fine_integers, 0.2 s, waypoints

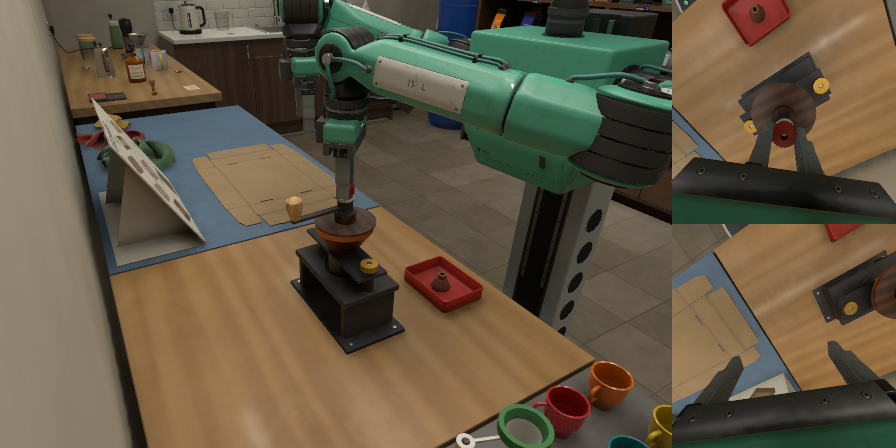R 546 -212 300, 0 1 -100, 39 92 1, 110. L 603 14 248, 0 0 -100, 72 69 0, 27. Base. Camera 1008 592 568, -49 -73 -48, -83 55 1
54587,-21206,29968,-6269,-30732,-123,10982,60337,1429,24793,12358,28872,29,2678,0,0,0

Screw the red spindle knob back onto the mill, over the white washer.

54568,-21179,29979,-6268,-30734,-108,10982,60277,1464,24804,12370,28885,35,4178,-7,-12,2
